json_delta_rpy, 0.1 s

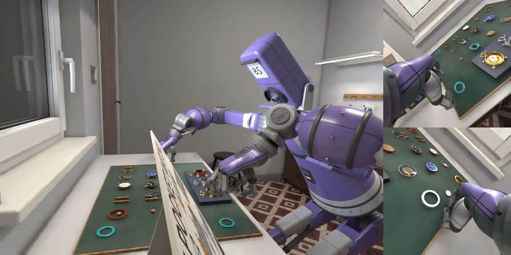R 576 -262 785, 0 0 -100, 94 34 0, 6, tips 18 31 107, 18 61 108, 6 43 67, -10 41 59. L 462 239 861, 0 0 -100, -98 17 0, 28, tips 16 -17 107, 16 -77 107, 7 -43 74, -10 -40 66. Base. Camera 675 716 1114, -21 -96 -15, -98 21 3

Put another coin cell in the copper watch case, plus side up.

{"right": {"position": {"x": 0.0, "y": 0.0, "z": 0.4}, "grip": 0.00, "middle": {"middle_x": 0.0, "middle_y": 0.0, "middle_z": -1.3}}, "left": {"grip": 0.29}}
